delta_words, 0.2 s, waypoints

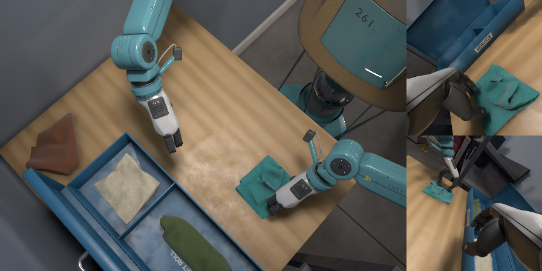R -72 771 244, 2 100 -5, 36 -6 -93, 42, tips 15 18 124, 21 76 125, 4 76 125. L 210 886 109, 1 100 2, 77 -2 64, 42, tips 15 -19 125, 21 -75 126, 4 -75 125. Base. Camera 1773, 1 96 29, 100 -1 0

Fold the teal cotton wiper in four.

R left 2 tipaway 0 open 1t500500500i500500500m500500500 L left 2 down 12 tipaway 0t500500500m500500500 B500500500
